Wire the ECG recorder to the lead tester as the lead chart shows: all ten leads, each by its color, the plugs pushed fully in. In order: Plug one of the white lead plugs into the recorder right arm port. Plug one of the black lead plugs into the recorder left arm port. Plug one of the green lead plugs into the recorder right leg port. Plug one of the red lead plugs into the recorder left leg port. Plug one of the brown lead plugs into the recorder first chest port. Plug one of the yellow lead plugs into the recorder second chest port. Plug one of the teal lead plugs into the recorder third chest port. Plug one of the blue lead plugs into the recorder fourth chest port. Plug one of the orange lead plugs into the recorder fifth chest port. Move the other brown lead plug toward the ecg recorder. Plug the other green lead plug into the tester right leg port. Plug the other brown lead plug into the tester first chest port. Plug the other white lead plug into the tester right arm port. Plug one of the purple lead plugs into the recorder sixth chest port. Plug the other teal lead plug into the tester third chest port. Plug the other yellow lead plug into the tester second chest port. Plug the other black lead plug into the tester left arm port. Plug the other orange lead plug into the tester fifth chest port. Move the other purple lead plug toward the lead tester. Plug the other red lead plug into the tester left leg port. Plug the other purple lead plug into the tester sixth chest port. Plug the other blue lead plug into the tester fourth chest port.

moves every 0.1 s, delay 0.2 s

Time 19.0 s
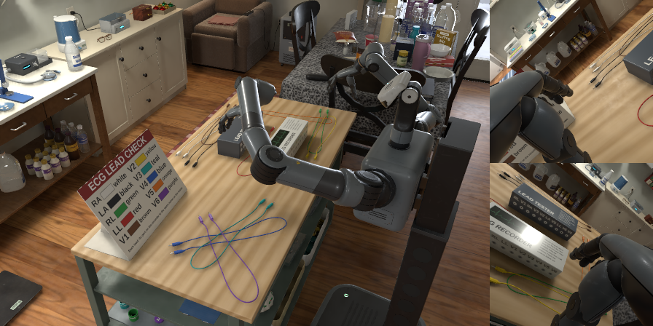C534 R607706685500600499414501551096t517487622i529606624m506607625r482607621e691718652 L496705608499600501586501449096t517513622i529394623m506393625r482393621e518675506

hold
L501500500
L503501502502500498500
L507502505505499495500
L512503508509498491500e499503495
L519503511512497487500e499503494
L524501513515496483500e498507493
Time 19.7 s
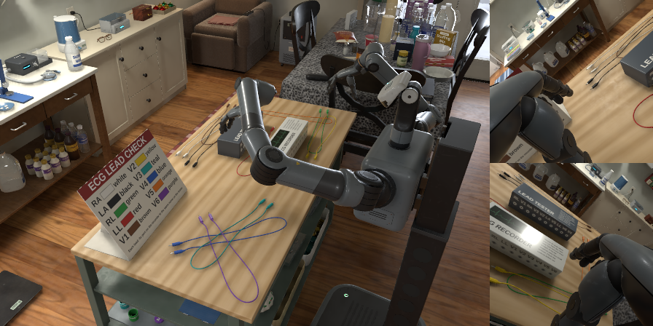C534 R607706685500600499414501551096t517487622i529606624m506607625r482607621e691718652 L497706609503600504586500449096t517513622i529394623m506393625r482393621e518676506

L528499515517495479500e497510492
L532495516519493474500e497511490
L534489516521491468500e497513488
L534483515522488463500e498512486
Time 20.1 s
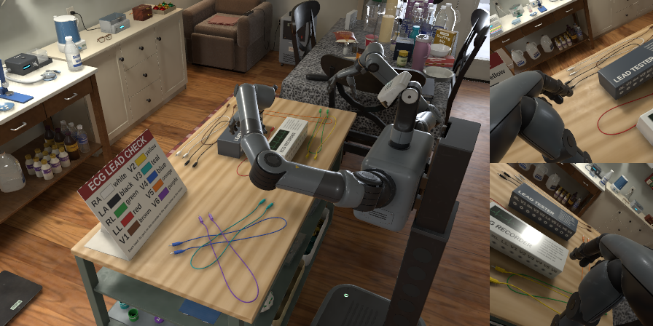C534 R607706685500600499414501551096t517487622i529606624m506607625r482607621e691718652 L508706616526593526587489453096t517513622i529394623m506393625r482393621e517678503

L532475513522486458500e498514485
L527467510522484452500e498517484
L519461507521482446500e499517483
L508458503518480440500e500516482
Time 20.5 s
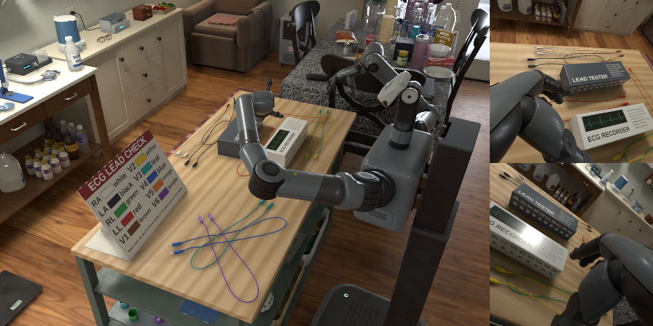C534 R606706685500600499414501551096t517487622i529606624m506607625r482607621e691718652 L522700623556562554583462458096t517513622i529394623m506393625r482393621e516683498

L494456498516479436500e501516481
L480459493515478431500e502517478
L466467488513478428500e503518479
L455475484512479426500e504516480
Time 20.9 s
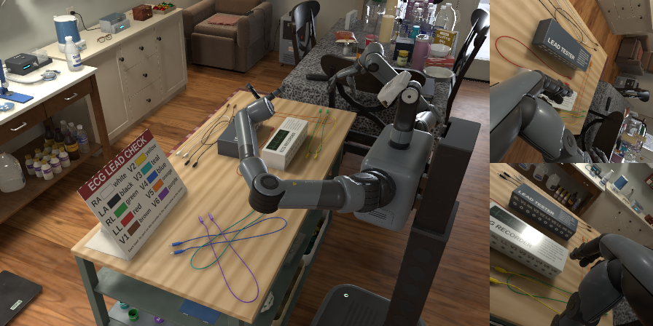C534 R607706685500600499414501551096t517487622i529606624m506607625r482607621e691718652 L528677626553481582534416458096t517513622i529394623m506393625r482393621e516690491

L448483482513480428500e504516483
L445489480513482432500e504514485
L447492478513483438500
L450495477513483445500
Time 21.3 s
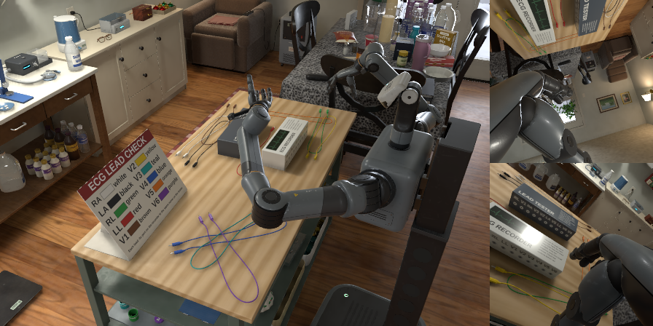C534 R606706685500600499414501551096t517487622i529606624m506607625r482607621e691718652 L507664619479444580459431441096t517513622i529394623m506393625r482393621e518696482

L454498476512484451500e502514495
L459504475510485454500e501512497
L466511476507486457500e501511498
L473517476504487459500e501508498
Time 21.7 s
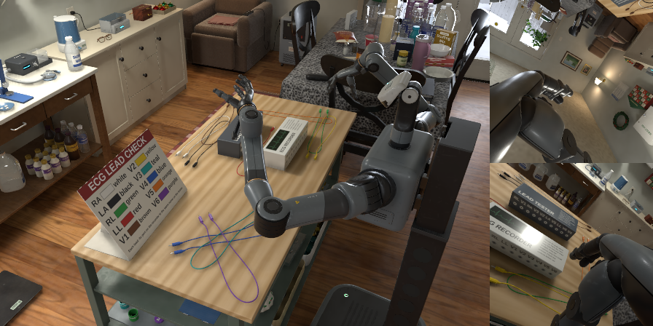C534 R607706685500600499414501551096t517487622i529606624m506607625r482607621e691718652 L483662609424474559441492420096t517513622i529394623m506393625r482393621e519700478

L482524478501489461500e501506498
L490529481499491461500e501505498
L499535485498492459500e501503498
L507540489498491456500e500500500
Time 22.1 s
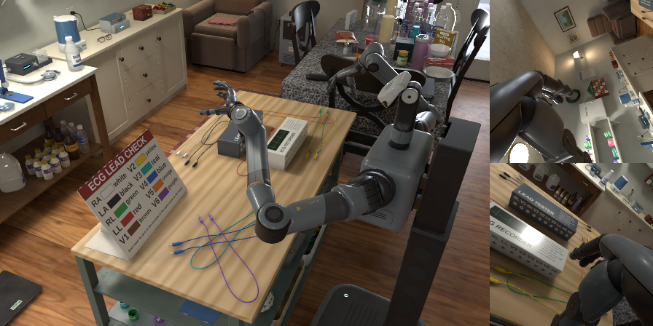C534 R607706685500600499414501551096t517487622i529606624m506607625r482607621e691718652 L471672598413523543464529411096t517513622i529394623m506393625r482393621e520704477

L512540492498489456500e499496502
L513535494497488460500e499494502
L513529494497488466500e499491501
L512523495498489472500e499492501
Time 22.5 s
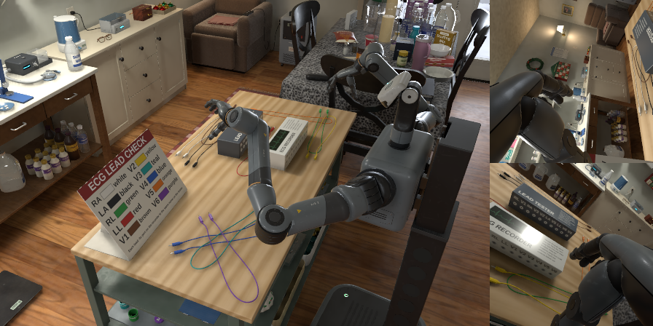C534 R606706685500600499414501551096t517487622i529606624m506607625r482607621e691718652 L474690592440574532500540408096t517513622i529394623m506393625r482393621e520704477

L511519495498489476500e499496502
L509514496497490481500e499497503
L508512496497492485500e499496502
L506508497498494489500e500496500
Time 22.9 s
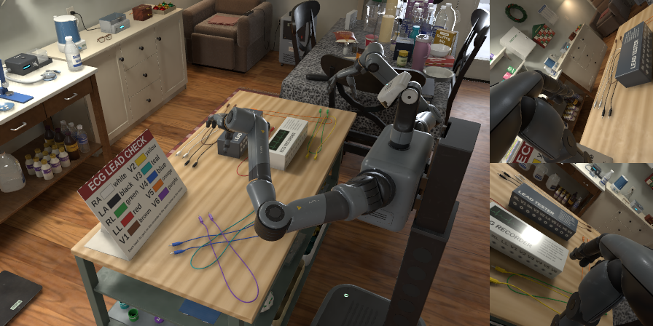C534 R607706685500600499414501551096t517487622i529606624m506607625r482607621e691718652 L480702590474594522532530410096t517513622i529394623m506393625r482393621e519701477

L504506498499496492500e500499500
L502502499e499498500
hold
L500499500500500500500
